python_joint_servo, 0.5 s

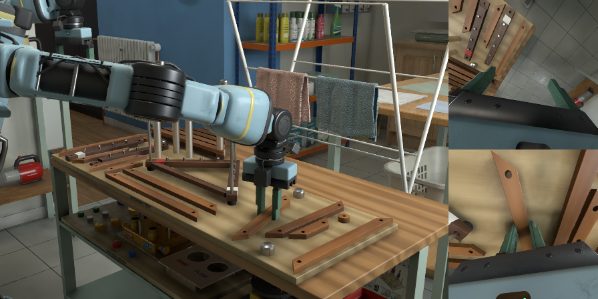R joints 102 47 -104 62 -85 70 -12, 577 -428 27, 0 1 -100, 46 -89 -1, 25. L joints 130 71 -94 115 102 -100 75, 408 368 274, 0 1 -100, -50 87 0, 110. Torso joints 459. Base. Camera -92 -1309 510, 51 81 -29, 85 -53 0
right.servo_j([1.780, 0.821, -1.807, 1.085, -1.488, 1.229, -0.214])
right.gripper.move(0.025)
left.servo_j([2.262, 1.245, -1.645, 2.010, 1.773, -1.753, 1.303])
left.gripper.move(0.110)
torso.move(0.459)
base.move(0.000, 0.000, 0.000)

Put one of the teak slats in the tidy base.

right.servo_j([1.852, 0.856, -1.791, 1.146, -1.491, 1.307, -0.191])
right.gripper.move(0.000)
